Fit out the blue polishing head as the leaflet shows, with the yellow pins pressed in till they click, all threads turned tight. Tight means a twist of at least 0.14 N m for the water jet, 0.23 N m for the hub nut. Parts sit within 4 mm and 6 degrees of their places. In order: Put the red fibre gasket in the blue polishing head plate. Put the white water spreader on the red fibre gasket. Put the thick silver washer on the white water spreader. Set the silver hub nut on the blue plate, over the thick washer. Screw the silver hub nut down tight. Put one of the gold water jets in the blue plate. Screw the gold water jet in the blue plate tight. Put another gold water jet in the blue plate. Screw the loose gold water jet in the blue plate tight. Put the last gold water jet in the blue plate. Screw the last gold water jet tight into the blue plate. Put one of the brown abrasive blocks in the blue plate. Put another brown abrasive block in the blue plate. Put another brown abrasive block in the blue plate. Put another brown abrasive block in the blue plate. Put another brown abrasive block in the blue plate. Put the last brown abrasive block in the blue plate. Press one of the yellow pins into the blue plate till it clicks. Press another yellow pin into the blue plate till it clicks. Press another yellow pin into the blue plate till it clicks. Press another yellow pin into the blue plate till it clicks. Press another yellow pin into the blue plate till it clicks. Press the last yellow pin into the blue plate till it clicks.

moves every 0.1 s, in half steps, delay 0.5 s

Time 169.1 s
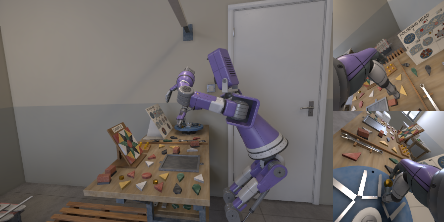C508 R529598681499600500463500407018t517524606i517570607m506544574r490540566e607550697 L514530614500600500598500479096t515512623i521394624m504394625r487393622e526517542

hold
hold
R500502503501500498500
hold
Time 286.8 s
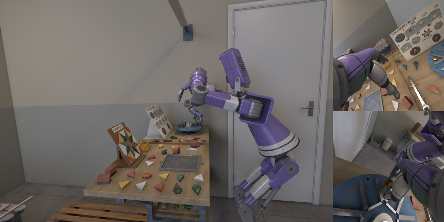C508 R569595694500600500590500456010t517529607i518563608m507545563r490543556e615532701 L536530620500600500598500480096t515512623i521394624m504394625r487393622e548517549

R500506500
R500498500
hold
R500500500
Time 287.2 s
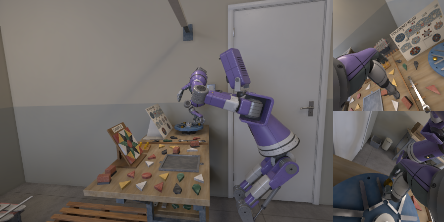C508 R569597694500600500590500456010t517529607i518563608m507545563r490543556e615532701 L536530620500600500598500480096t515512623i521394624m504394625r487393622e548517549

hold
hold
hold
R500500500500544500500
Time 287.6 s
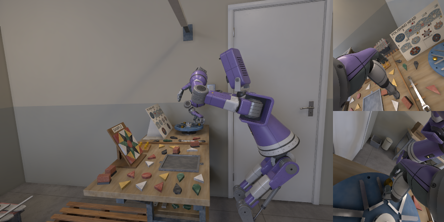C508 R569597694500600500590500456010t517529607i519563608m507545563r490543556e615533701 L536530620500600500598500480096t515512623i521394624m504394625r487393622e548517549

R499500502500590500500t500505498
R499500502500610500500e556510518
R499500502500614500500
R499500502500612500500t501505498
R500500503500614500500
R500500503499614502500
R500500503499614502500
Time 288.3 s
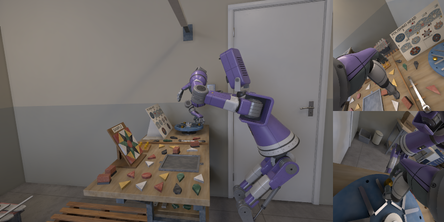C508 R569598694500600500573500432010t517529607i519563608m507545563r490543556e618534703 L536530620500600500598500480096t515512623i521394624m504394625r487393622e548517549

R502500501500612500500
R502500501502612501500e599530481
R502500501500604503500
R502500501500600503500
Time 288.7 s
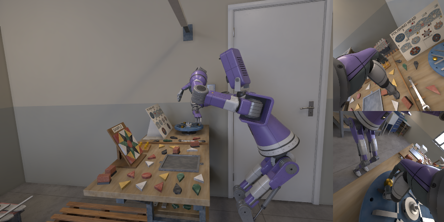C508 R569598694501600501490501401010t517529607i519563608m507545563r490543556e640538706 L536530620500600500598500480096t515512623i521394624m504394625r487393622e548517549

R503500500499596502500e552512482
R503502500500592500500
R501502498500590500500
R501502498500592500500e494502501
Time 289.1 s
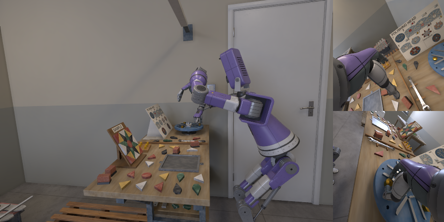C508 R569598695501600501421501439010t517529607i519563608m507545563r490543556e660544704 L536530620500600500598500480096t515512623i521394624m504394625r487393622e548517549

R501500498500594500500
R501500498500600500500
R501502498501606498500
R501500498501612498500
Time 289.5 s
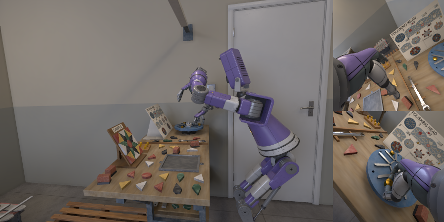C508 R569598695501600500400501495010t517529607i519563608m507545563r490543556e667545701 L536530620500600500598500480096t515512623i521394624m504394625r487393622e548517549

R501500498501616498500
R501500498502612497500e372468508
R500500497502612497500
R500500497502614497500
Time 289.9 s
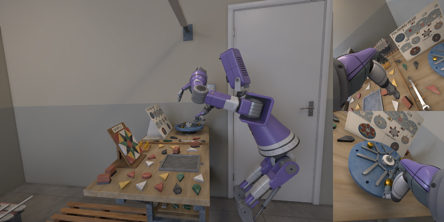C508 R570598695500600499425501566010t517529607i519563608m507545563r490543556e658542704 L536530621500600500598500480096t515512623i521394624m504394625r487393622e548517549

R500500497501610496500e410488485
R498500499501576496500
R500500500501534496500t502506497
R500500500501508498500
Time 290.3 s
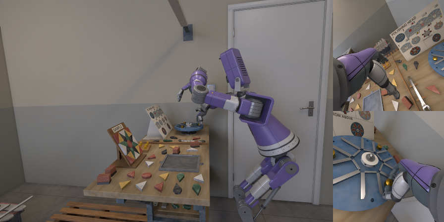C508 R570598695499600499497501600011t517529607i519563608m507545563r490543556e634537706 L536530620500600500598500480096t515512623i521394624m504394625r487393622e548517549

hold
hold
Rt501505498i500493497
R500500500498498499500t500502499i500497499
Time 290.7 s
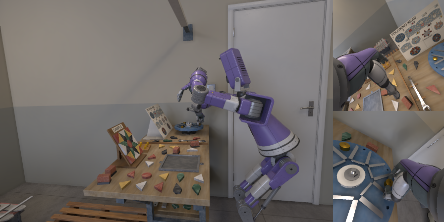C508 R570598694499600500557500582011t517529607i519563608m507545563r490543556e621535704 L536530620500600500598500480096t515512623i521394624m504394625r487393622e548517549

Rt500499500i501500500
R500500500500490497500i501501500
R500500503501454498500t500498500i500501500
R500500503500418500500t500497500i500502500
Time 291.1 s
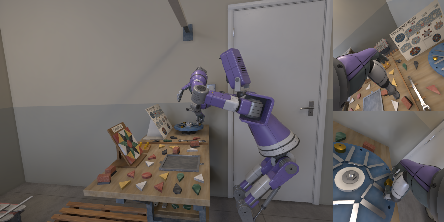C508 R570598694499600500559500581010t518529607i518563608m507545563r490543556e621535703 L536530620500600500598500480096t515512623i521394624m504394625r487393622e548517549

R500500503500398500500t499495500i499505500m500500501
R499500502500394500500m500499505r500498505
R499500502500392500500t499499500m500498507r500497506
R500500500499392502500m500499507r500498507
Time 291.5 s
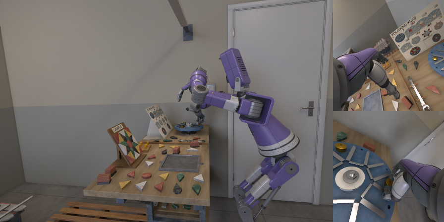C508 R570598694500600500553500585013t518528607i519565608m507545563r490543556e623535704 L536530620500600500598500480096t515512623i521394624m504394625r487393622e548517549

R500500500499394502500m500500506r500499505
R499500502500394500500r500500504e605530479
R499498502499394502500
R497498500499398502500
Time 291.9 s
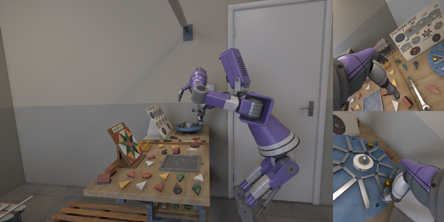C508 R570598695500600500483500599019t517523607i518570608m507544566r490541559e642539706 L536530620500600500598500480096t515512623i521394624m504394625r487393622e548517549

R497498500499404502500
R497500500499408502500m500500501
R498500503497410500500
R498500503499408502500i499500500
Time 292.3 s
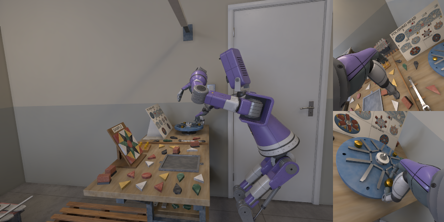C508 R570598695501600500419501559019t517523607i517570608m507544573r490540565e663544703 L536530620500600500598500480096t515512623i521394624m504394625r487393622e548517550

R497500500499406502500
R498500496500398500500
R498500496500394500500
R498500496500394500500e409480514
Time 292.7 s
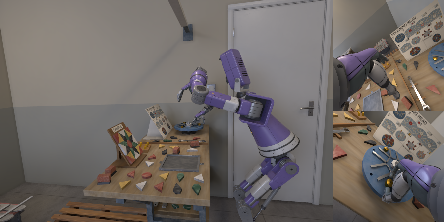C508 R569598695501600501400501494019t517523607i517570608m507544574r490540566e666544702 L536530620500600500598500480096t515512623i521394624m504394625r487393622e548517550

R500498497500392500500
R500500497500392500500e399478505
R501502498500392500500
R501500498500394500500e405482492
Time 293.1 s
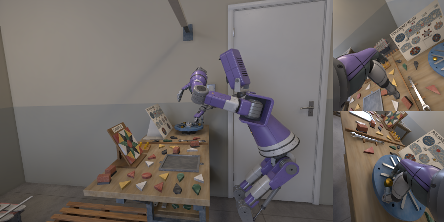C508 R569598695501600500427501432019t517523607i517570608m507544574r490540566e654542705 L536530620500600500598500480096t515512623i521394624m504394625r487393622e548517550

R502502497501392498500
R500500500503394500500e425482484
R501500498503392500500
R503500500503392500500
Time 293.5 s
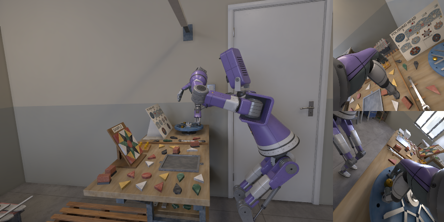C508 R569598694499600500495500400019t517523607i517570608m507544574r490540566e634538706 L536530621500600500598500480096t515512623i521394624m504394625r487393622e548516549

R503500500503392500500e462488488
R502500501501392498500
R502500501500408500500
R502500501500444500500
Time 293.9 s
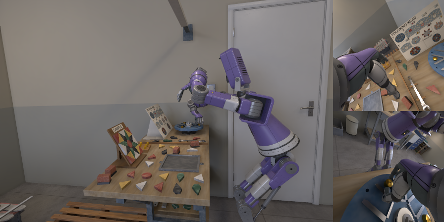C508 R569598694499600499566500425019t517523607i517570608m507544574r490540566e619535703 L536530620500600500598500480096t515512623i521394624m504394625r487393622e548517549

hold
R500500500
hold
Rt501504500i501496500
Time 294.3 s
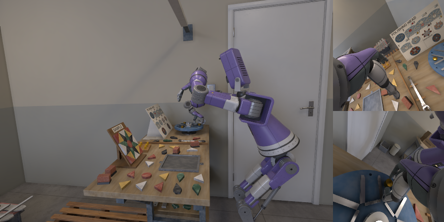C508 R570598694500600500600500492019t517523607i517570608m507544574r490540566e614533701 L536530620500600500598500480096t515512623i521394624m504394625r487393622e548517549

Rt501505500i501495500
Ri501495500
R500500500500502500500i500495500
Rt499497499i500495500
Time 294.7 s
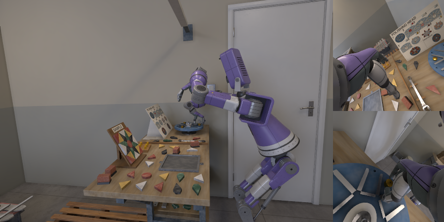C508 R570598694500600500600500508019t517523607i517570608m507544574r490540566e614533701 L536530621500600500598500480096t515512623i521394624m504394625r487393622e548517549

R500500500500502500500t500500498i501497498m500500499
R500500500500516500500t500506497i501494496m500500497r500500498e496494499
R497500500500554500500t501511496i502490494r500500497
R497500500500592500500m500500497r500500497
